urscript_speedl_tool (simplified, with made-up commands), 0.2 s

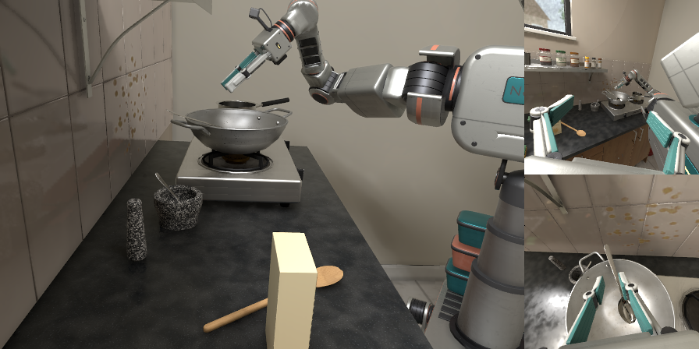R -76 124 1075, -68 70 -21, -33 -4 94, 32. L 606 -74 633, -89 7 46, 46 12 88, 144. Camera 429, 2 33 94, 100 -6 0

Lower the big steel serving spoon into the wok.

halt
